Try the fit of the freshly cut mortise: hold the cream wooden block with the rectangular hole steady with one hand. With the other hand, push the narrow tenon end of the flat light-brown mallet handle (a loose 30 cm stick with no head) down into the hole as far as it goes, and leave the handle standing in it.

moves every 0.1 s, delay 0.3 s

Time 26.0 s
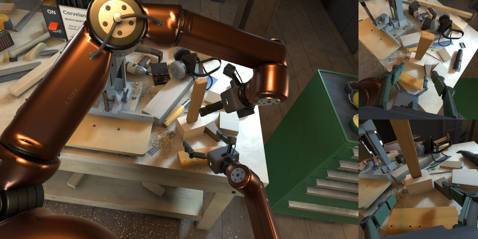C550 R545690387463540584592500540135e577663245 L548642383479585548591499542085e478562356

done
